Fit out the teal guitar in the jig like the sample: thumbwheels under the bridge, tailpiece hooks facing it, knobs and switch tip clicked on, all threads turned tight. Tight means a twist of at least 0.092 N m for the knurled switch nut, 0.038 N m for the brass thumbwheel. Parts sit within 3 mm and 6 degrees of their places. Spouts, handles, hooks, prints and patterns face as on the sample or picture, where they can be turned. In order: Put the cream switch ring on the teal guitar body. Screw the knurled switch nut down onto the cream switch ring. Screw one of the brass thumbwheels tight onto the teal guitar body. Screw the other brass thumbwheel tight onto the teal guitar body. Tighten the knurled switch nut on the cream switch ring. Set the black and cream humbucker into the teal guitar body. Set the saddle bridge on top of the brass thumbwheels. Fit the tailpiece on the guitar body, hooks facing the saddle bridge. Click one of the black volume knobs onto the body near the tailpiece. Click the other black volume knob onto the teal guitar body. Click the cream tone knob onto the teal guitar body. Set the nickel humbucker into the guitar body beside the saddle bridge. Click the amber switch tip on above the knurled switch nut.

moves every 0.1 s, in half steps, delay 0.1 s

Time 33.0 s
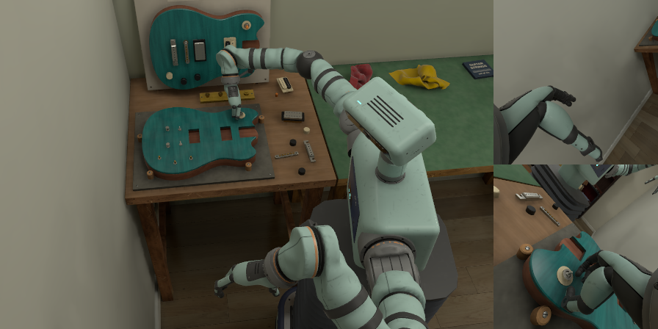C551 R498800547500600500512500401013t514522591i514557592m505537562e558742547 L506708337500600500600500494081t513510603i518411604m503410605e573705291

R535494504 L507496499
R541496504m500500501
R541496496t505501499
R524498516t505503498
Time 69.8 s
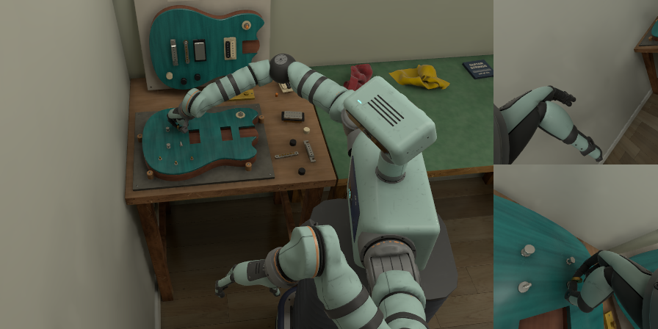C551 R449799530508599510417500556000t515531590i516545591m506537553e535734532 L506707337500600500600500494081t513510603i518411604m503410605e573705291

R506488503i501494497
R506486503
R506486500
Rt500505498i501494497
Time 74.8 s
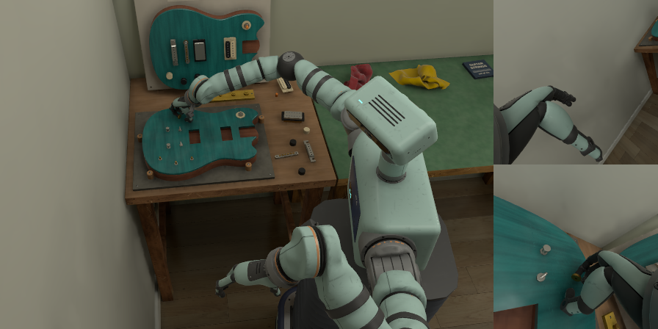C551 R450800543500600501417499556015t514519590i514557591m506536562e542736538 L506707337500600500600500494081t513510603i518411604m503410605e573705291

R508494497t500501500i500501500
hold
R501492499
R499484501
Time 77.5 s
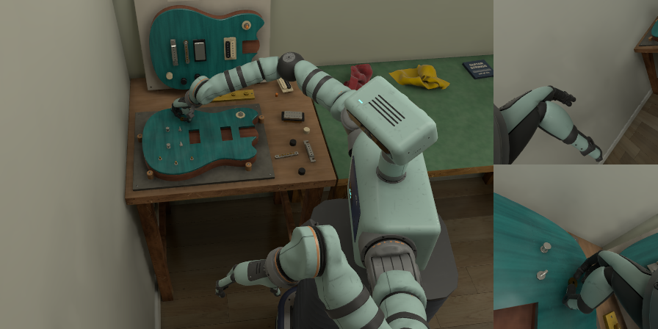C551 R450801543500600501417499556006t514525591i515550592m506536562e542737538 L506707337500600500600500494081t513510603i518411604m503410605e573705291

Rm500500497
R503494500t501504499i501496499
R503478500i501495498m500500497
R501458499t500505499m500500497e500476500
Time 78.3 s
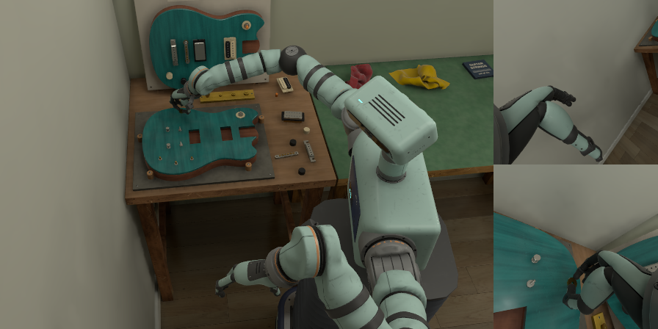C551 R450789543499600501417499556005t515525591i515550592m506536556e543730539 L506707337500600500600500494081t513510603i518411604m503410605e573705291

R499496439m500501498
R497536446
R500554469
R501552490
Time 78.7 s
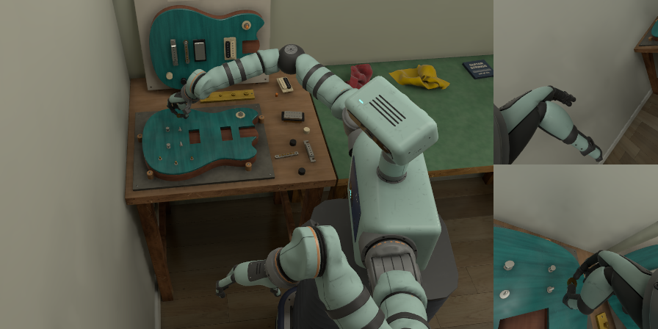C551 R449787531500600500417500556006t515525591i515550592m506537554e540730537 L506707337500600500600500494081t513510603i518411604m503410605e573705291

R504530501
hold
hold
hold
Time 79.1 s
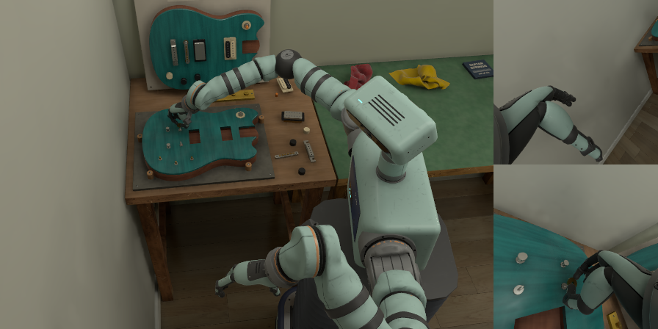C551 R449795530500600500417500556006t515525591i515550592m506537553e540733536 L506707337500600500600500494081t513510603i518411604m503410605e573705291

R501498499492500503500
R500502500486498506500
R501508501490498504500
R504514501496500501500
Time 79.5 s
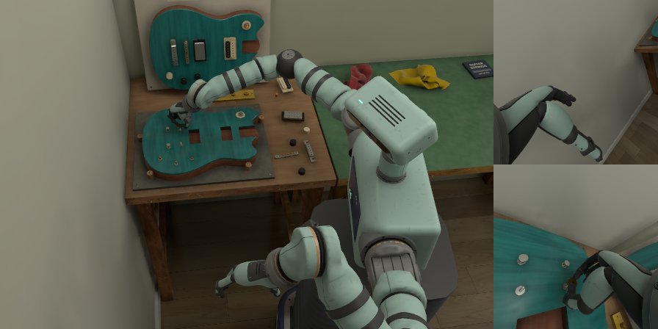C551 R449795529498600495417501555006t515525591i515550592m506537553e541733537 L506707337500600500600500494081t513510603i518411604m503410605e573705291

R503516500
R501518499
R501510499
hold
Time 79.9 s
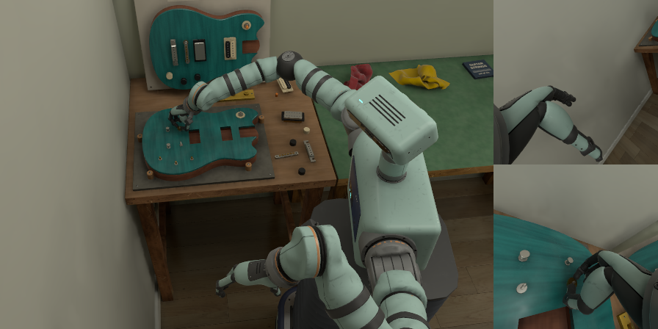C551 R449799530498600493417502555006t515525591i515550592m506537553e541735537 L506707337500600500600500494081t513510603i518411604m503410605e573705291

hold
R504500499503500500500t500503499i500497499
R504502496504500499500t500499500i500499500
R497502489504500499500i500501500
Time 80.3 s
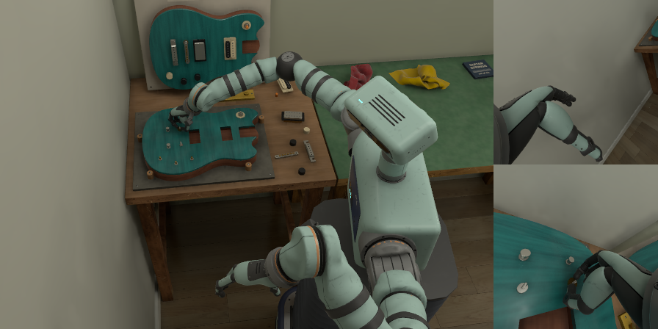C551 R449799529498600493417502555005t514526591i515550592m506537553e540736537 L506707337500600500600500494081t513510603i518411604m503410605e573705291

R493502479504500499500t500497500i500501500
R503500477506500497500t500497500i500502499
R514496486504500499500t500496500i500506500m500500502
R516496507504500499500t500498500i499505500m500500505e504492504
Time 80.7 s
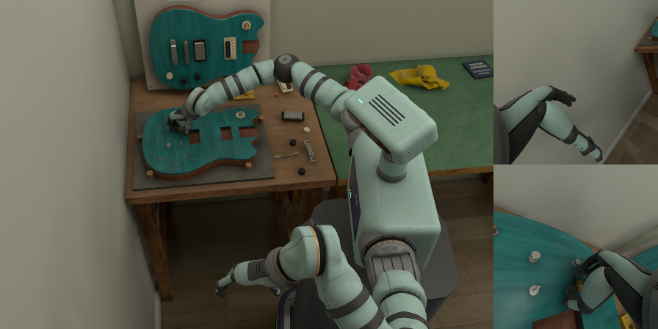C551 R449800526499600497417501555008t514524590i515552592m506537553e538736535 L506707337500600500600500494081t513510603i518411604m503410605e573705291

R513496521504500499500m500499506e504492504
R518498524e513494510
R521498524m500500503
R501496524i500498499
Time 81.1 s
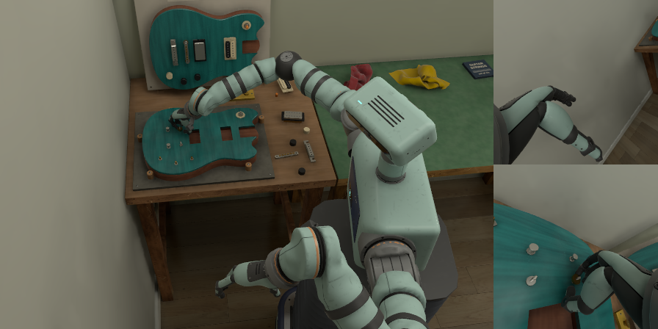C551 R451800529500600500417500555013t514522590i514559592m506536559e540734537 L506707337500600500600500494081t513510603i518411604m503410605e573705291

R477496523i500498499
R476496501m500500501
R486498480m499500501
R486498475
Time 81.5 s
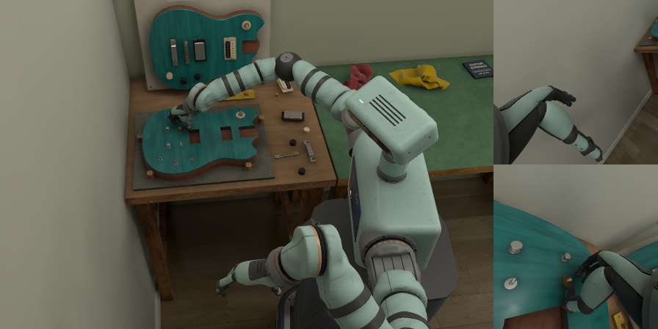C551 R449800532500600499417501556013t514521590i514556591m506537561e539735536 L507707337500600500600500494081t513510603i518411604m503410605e573705291

R483498477t502501500m500500501
R503498477t502502500m500500501
R527498479
R527496499t500501500
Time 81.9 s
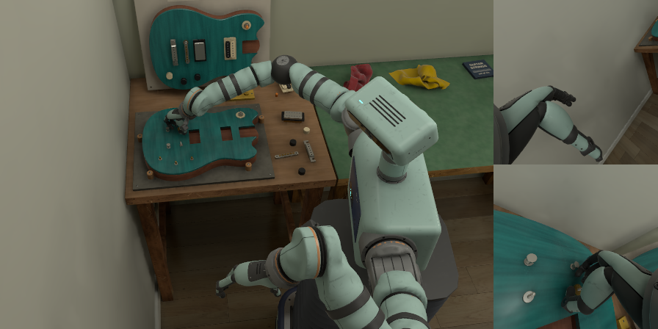C551 R447800527500600500417501555012t514522591i514556591m505537562e537736534 L506707337500600500600500494081t513510603i518411604m503410605e573705291

R518496521
R520496523
R521498521t500499500i500499500
R500498523
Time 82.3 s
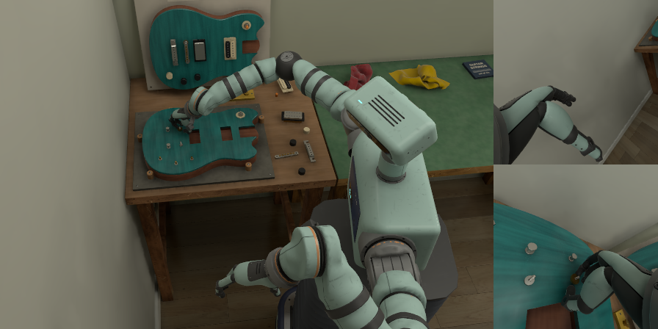C551 R452800529500600500417500555012t515523591i514558592m505537562e541735537 L506707337500600500600500494081t513510603i518411604m503410605e573705291

R476496521
R476498501
R487498479
R486496475
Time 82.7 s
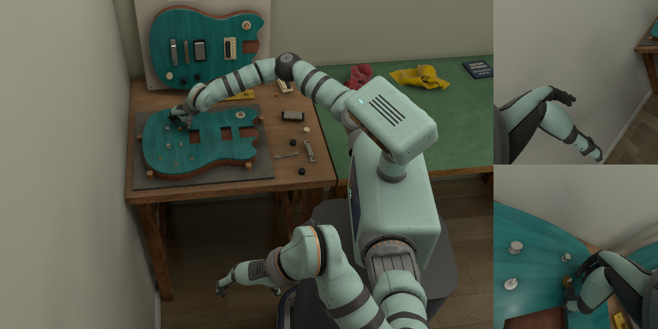C551 R449800532500600499417501556012t514522591i514557592m505537562e539736536 L507707337500600500600500494081t513510603i518411604m503410605e573705291

R483498477t501501500
R504498479t501502499
R527498479
R527496499e516486513
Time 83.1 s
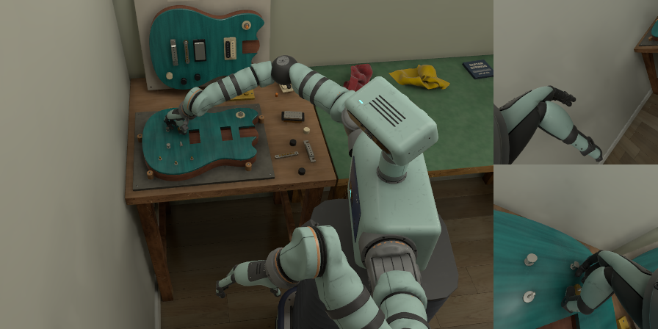C551 R447800527500600500417500555012t514522591i514557592m505537562e537736534 L506707337500600500600500494081t513510603i518411604m503410605e573705291

R518496521
R520496523
R521498521
R499498521t500499500
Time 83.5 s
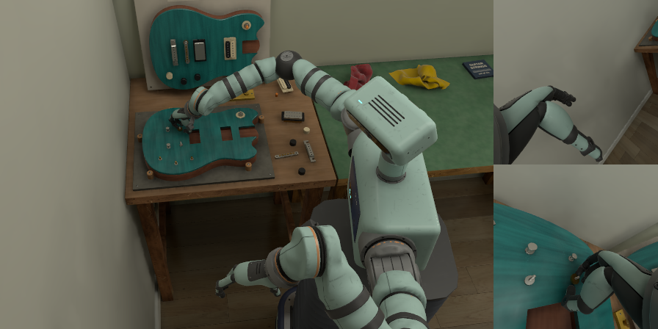C551 R452800529500600500417500556012t514523590i514558592m505537562e540734537 L506707337500600500600500494081t513510603i518411604m503410605e573705291

R476498521
R476498501
R487496482
R487496476
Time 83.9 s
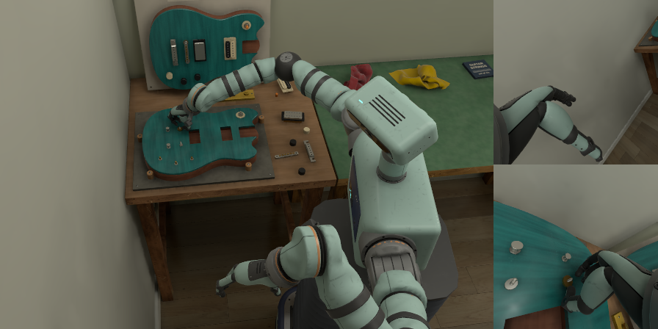C551 R449800532500600499417501556012t514522590i514557592m505537562e539735536 L507707337500600500600500494081t513510603i518411604m503410605e573705291

R483496477t502501500
R501498476
R525498477t501502500
R527496499t500501500
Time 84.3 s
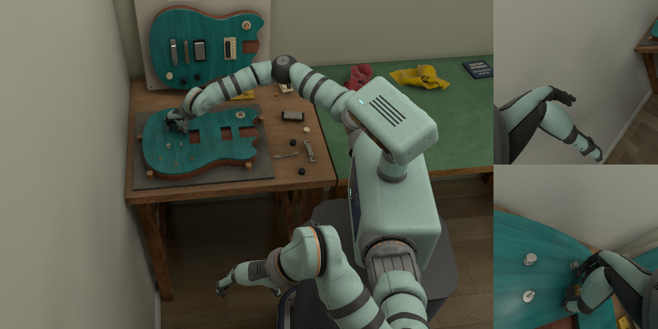C551 R447800527500600500417500555012t514522591i514557592m505537562e537736534 L506707337500600500600500494081t513510603i518411604m503410605e573705291

R517494520
R520496523
R521498521
R500498523
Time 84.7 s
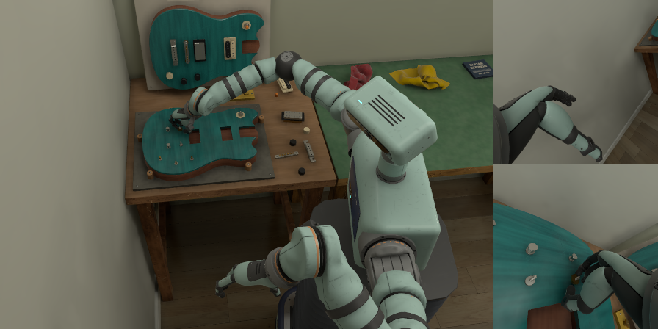C551 R452800529500600500417500555012t515523591i514558592m505537562e540734537 L506707337500600500600500494081t513510603i518411604m503410605e573705291

R477496523
R476496501
R486498480
R486498475
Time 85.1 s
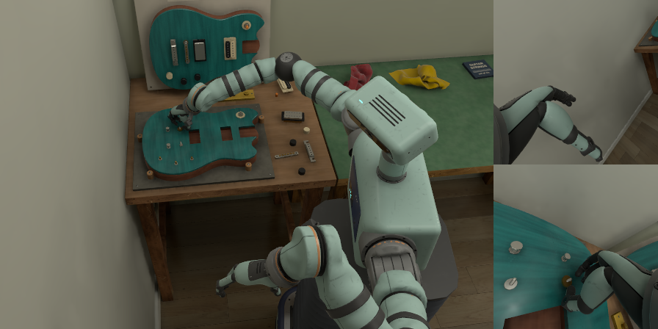C551 R449800532500600499417501556012t513522591i514557592m505537562e539736536 L507707337500600500600500494081t513510603i518411604m503410605e573705291

R483500477
R501500479t503502499
R524500479
R527496499t500501500
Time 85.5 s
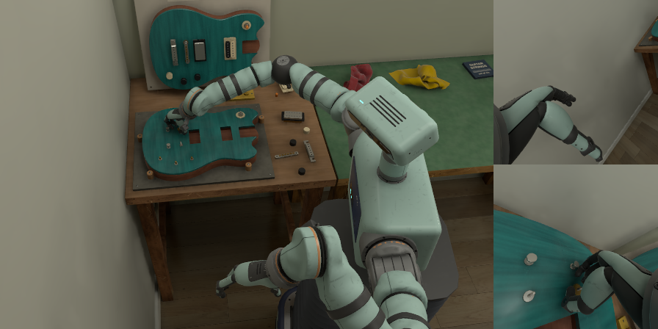C551 R447800527500600500417501555012t514522591i514557592m505537562e537736534 L506707337500600500600500494081t513510603i518411604m503410605e573705291

R520494520t499500500
R520496523e513490510
R521498521
R499498521
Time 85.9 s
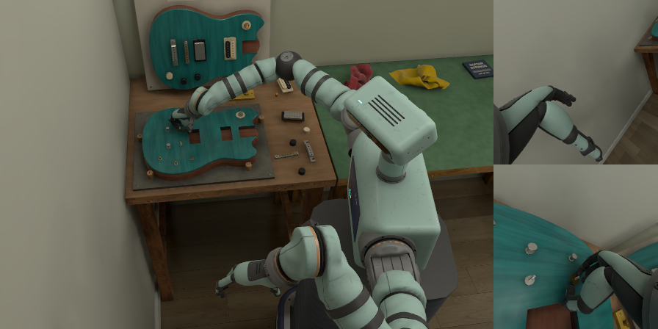C551 R452800529500600500417500555012t514523591i514558592m505537562e540734537 L507707337500600500600500494081t513510603i518411604m503410605e573705291

R476498521
R477498503
R487498482
R486496475t502500500
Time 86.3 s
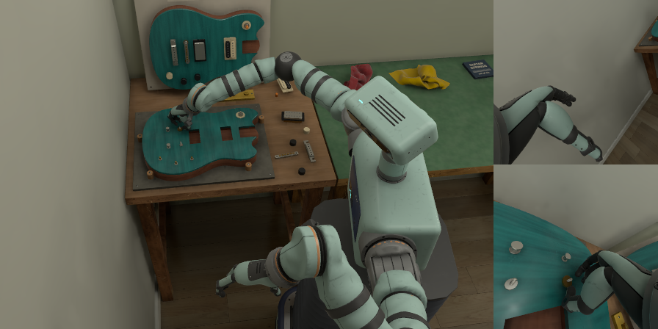C551 R449800532501600499417501556012t513522591i514557592m505537562e539735536 L506707337500600500600500494081t513510603i518411604m503410605e573705291

R482496476
R501498476t503501499
R523500477t502502499
R527498499t500501500
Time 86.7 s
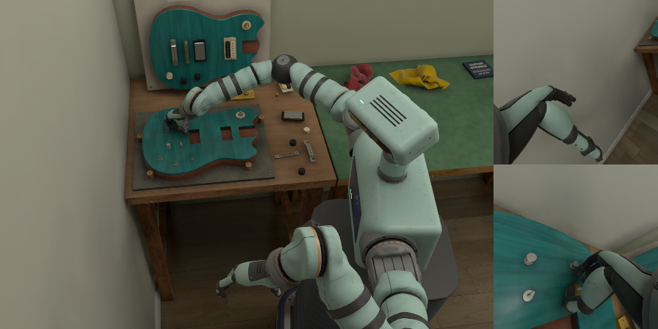C551 R447800527500600499417501555013t514521591i514557592m505537562e537736534 L506707337500600500600500494081t513510603i518411604m503410605e573705291

R520494520
R520496523m500500501
R521498521
R500498523
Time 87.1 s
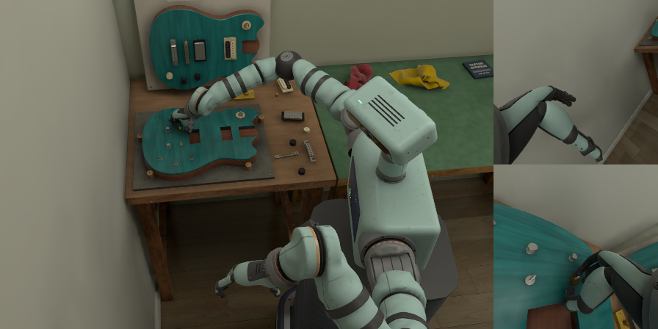C551 R452800529500600500417500555012t514522591i514558592m505537562e540734537 L506707337500600500600500494081t513510603i518411604m503410605e573705291

R475496523
R476496501
R487498479
R486498475
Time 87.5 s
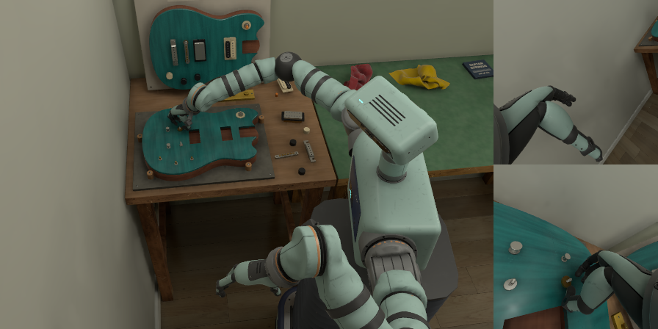C551 R449800533500600499417501556012t513522591i514557592m505537563e539735536 L507707337500600500600500494081t513510603i518411604m503410605e573705291

R480498480
R494500486t503502499
R511500491
R520498503t501501499
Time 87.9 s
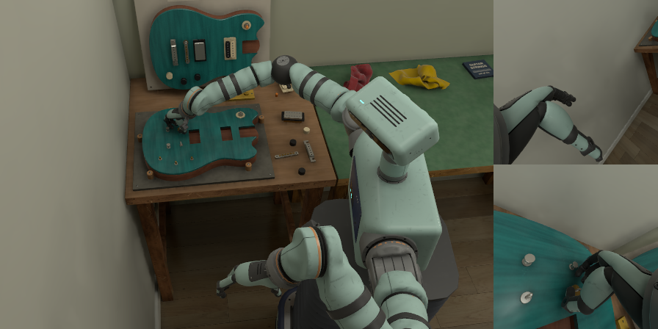C551 R447800528500600499417501555012t514522591i514557592m505537563e536736533 L507707337500600500600500494081t513510603i518411604m503410605e573705291

R518496513
R513494510t499500500
R506496503
hold
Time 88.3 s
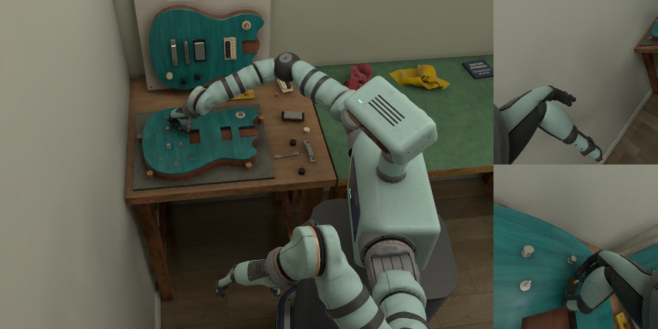C551 R450800529500600499417500555011t515523590i514557592m505537563e539735536 L507707337500600500600500494081t513510603i518411604m503410605e573705291

hold
hold
hold
Rt501505500i501495500
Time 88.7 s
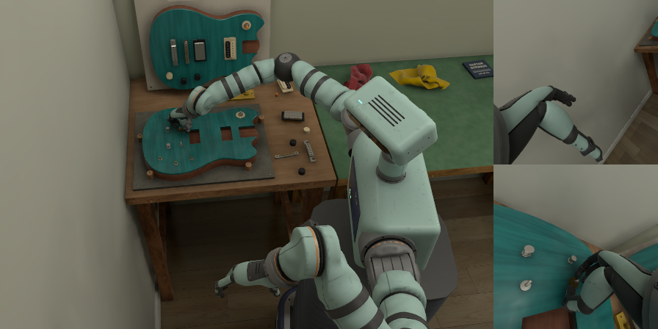C551 R449800529500600499417501555011t514523590i514557592m505537563e539735536 L506707337500600500600500494081t513510603i518411604m503410605e573705291

R503498503
Rt500504500i500495500
Rt499498500i500495500
Rt500499499i500498499
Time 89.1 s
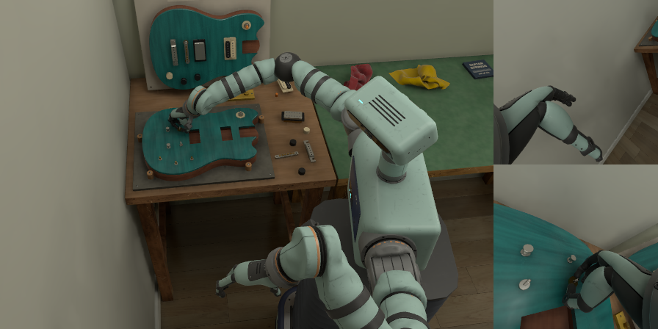C551 R450800530500600499417500555006t515526591i515552592m505537563e539735536 L507707337500600500600500494081t513510603i518411604m503410605e573705291

Rt500502499i501496498m500500498
Rt501503499m500500497
R503498500500506500500t501505498i501496498
R503498500500532500500t500504499m500500497e479496482
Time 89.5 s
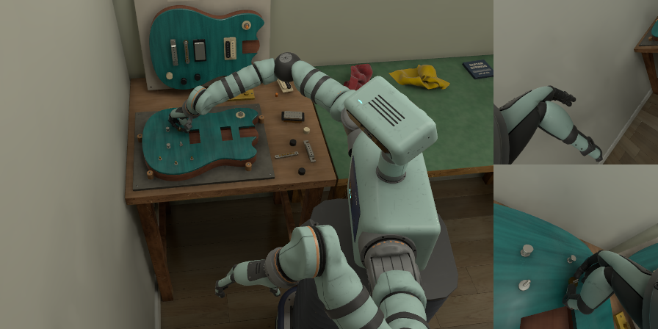C551 R449800530500600499417501556006t515525590i515551591m505537560e539735536 L506707337500600500600500494081t513510603i518411604m503410605e573705291

R503498500500558500500i500496499
R501498499500572500500
R501498499501570499500
R503498500503542500500
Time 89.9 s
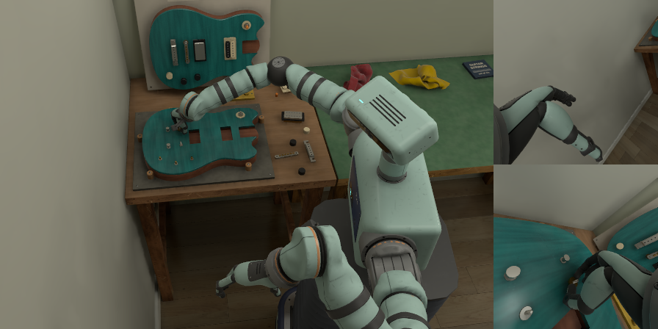C551 R450800530500600499449501586006t514525590i515551592m505537558e533735530 L507707337500600500600500494081t513510603i518411604m503410605e573705291

R503498500501514501500
hold
hold
R503500500500532500500
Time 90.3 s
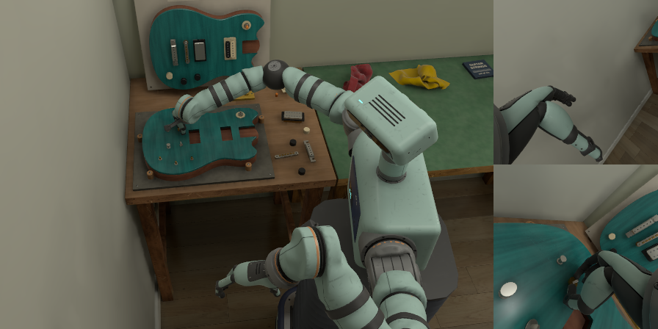C551 R450800530500600500460500592006t514525590i515551592m505537558e530736527 L506707337500600500600500494081t513510603i518411604m503410605e573705291

R503500500500562500500
R501500499500572500500
R501498499500570500500
R501498499500544500500
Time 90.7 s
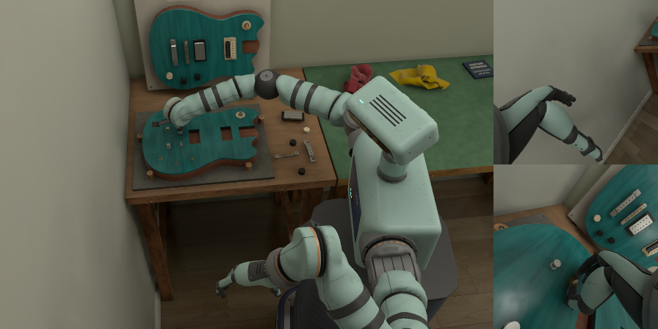C551 R450800529500600499503501600005t514525590i515550592m505537558e523738518 L507707337500600500600500494081t513510603i518411604m503410605e573705291

R503500500
hold
Rt503504498i501496498m500500499
R503500500501498499500t502504499
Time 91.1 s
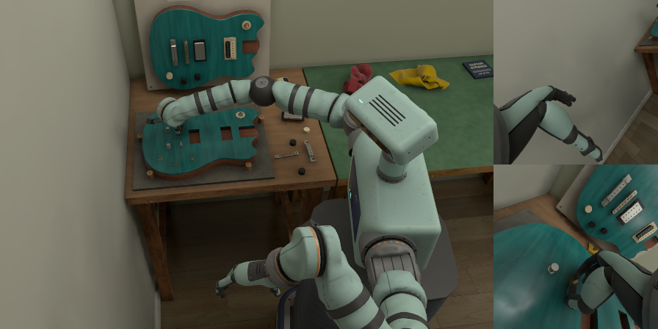C551 R450800529499600499515501599005t514526590i515550592m505537558e520739512 L507707337500600500600500494081t513510603i518411604m503410605e573705291

R503500500501486499500t500501500i500499500
R500498500500474500500t499499500i500501500m500500501
R489498500500468500500t499498500m500500501
R482500496500468500500t500497500i500502500
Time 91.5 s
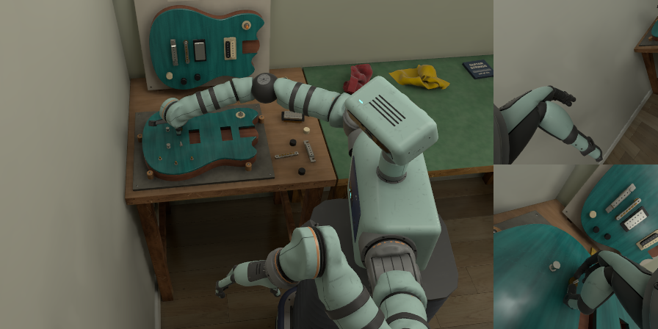C551 R449800529500600500502500600006t514526590i515551592m505537558e521739515 L506707337500600500600500494081t513510603i518411604m503410605e573705291

R489498486500468500500t499496500i499504500e509490511
R503496480500466500500t500498500i499505500m500500502
R517496494499468501500m500500503
R527496513499468501500m500500503
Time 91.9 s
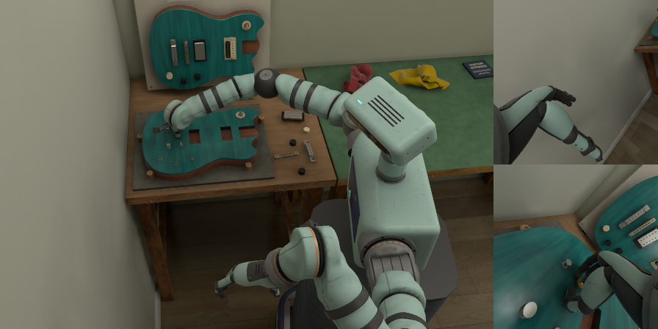C551 R447800526500600501476499597011t513522590i514555592m505536559e523737518 L506707337500600500600500494081t513510603i518411604m503410605e573705291

R533498516499468499500t501500500m500500502
R531496511499468499500
R510496521500468500500m500500501
R486498531500468500500
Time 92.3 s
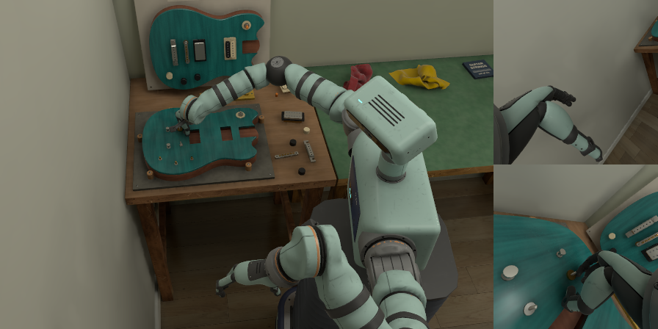C551 R453800529500600500453500588012t514522590i514557592m505536561e532734529 L507707337500600500600500494081t513510603i518411604m503410605e573705291

R479498513500468500500
R480498489500468500500
R476498482500468500500
R476498482499468501500t503501500
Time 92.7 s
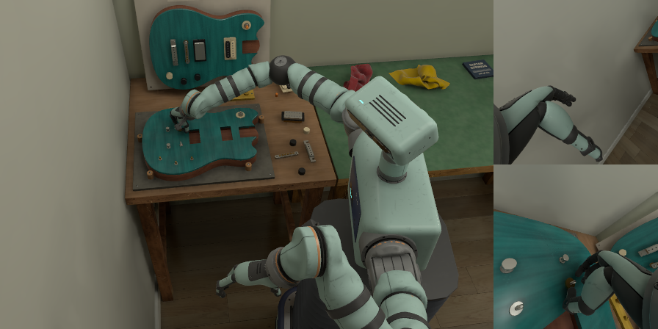C551 R449800531501600501433500574013t512521591i514557592m505536562e534735532 L507707337500600500600500494081t513510603i518411604m503410605e573705291

R499498476499468501500
R523502477500472500500t504502499
R525500497500482500500t501501500
R518496518
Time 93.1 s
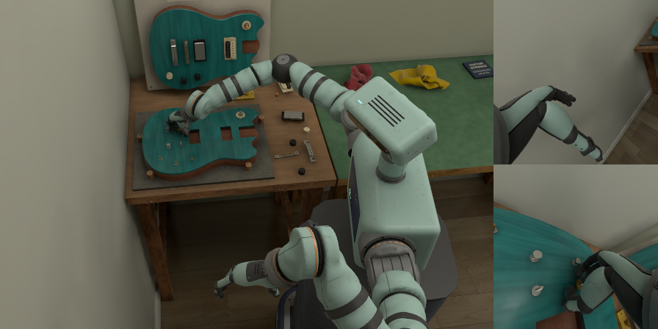C551 R449800526500600501418500557012t515522591i514557592m505536562e537735534 L506708337500600500600500494081t513510603i518411604m503410605e573705291

R521496524t499500500m500500501
R524496518
R507498513
R486498509
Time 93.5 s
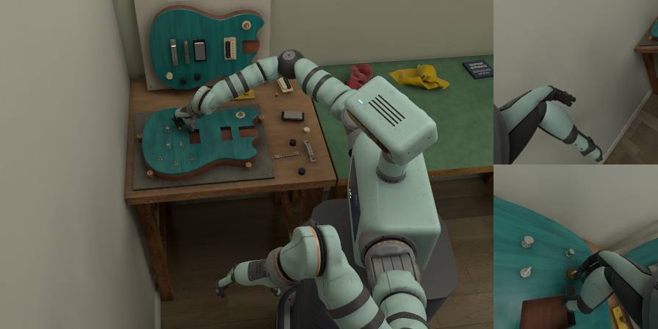C551 R453800531500600501417500556012t515522591i514557592m505536562e541734538 L507707337500600500600500494081t513510603i518411604m503410605e573705291

R483498497
R487496487
R494496489
hold
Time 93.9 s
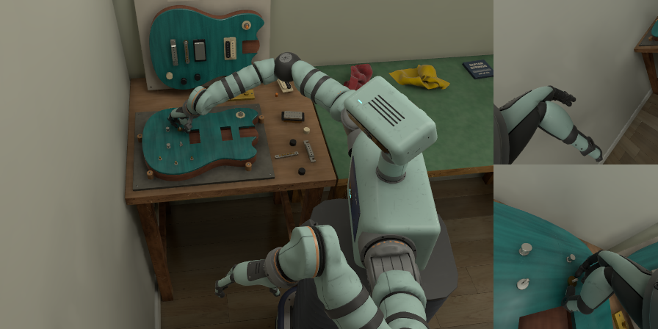C551 R449800530500600501417500556012t514522591i514557592m505536562e539735536 L506707337500600500600500494081t513510603i518411604m503410605e573705291

R503496500
hold
Rt500503500i500497500
Rt500505500i501495500
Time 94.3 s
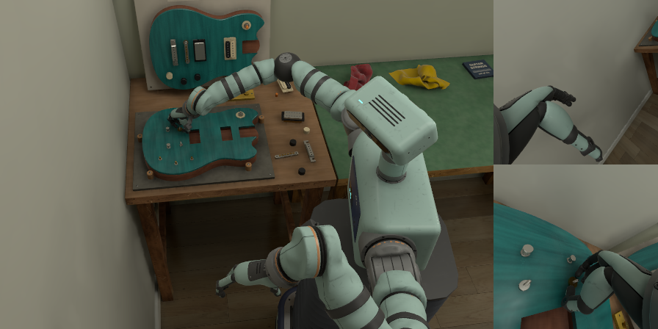C551 R450800530500600501417500556012t514522591i514557592m505536562e539735535 L507707337500600500600500494081t513510603i518411604m503410605e573705291

R503500500i501495500
Ri501495500e497494497
Rt500497500i501495500
Rt500498499i500498499
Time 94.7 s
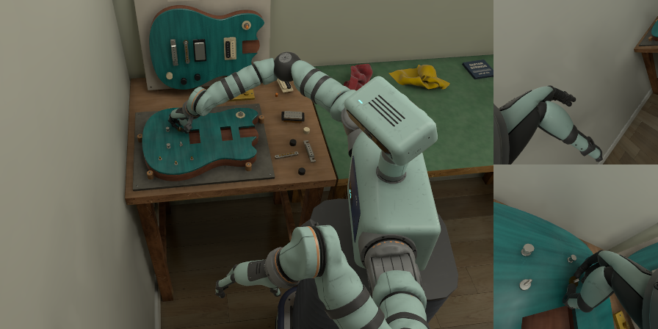C551 R450800530500600501417500556005t515526591i515552592m505536562e539735535 L507707337500600500600500494081t513510603i518411604m503410605e573705291

Rt500503498i500495497m500500498
Rt501508496i501492495m500500497
R504496499500506500500t501509496i502492495
R504496499500532500500t501509497i502491496m500500497
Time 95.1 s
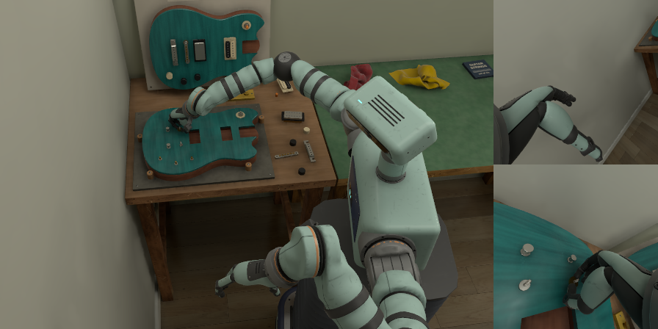C551 R450801530500600501418500557005t515526590i515550591m505536560e538734535 L506707337500600500600500494081t513510603i518411604m503410605e573705291

R504496499500560500500m500500497
R504496499500572500500
R504496499500568500500i501490495m500500497
R504496499500542500500
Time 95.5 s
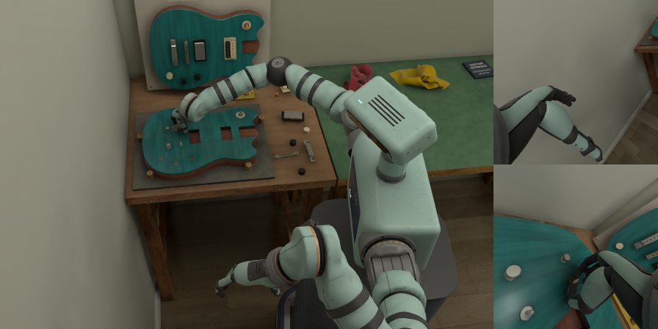C551 R450801530501600500449500586004t513527590i516550591m505536557e533735530 L506707337500600500600500494081t513510603i518411604m503410605e573705291

R503496500500516500500t503510496i501490495m500500497
R503496500
hold
Rt503507497i500492497
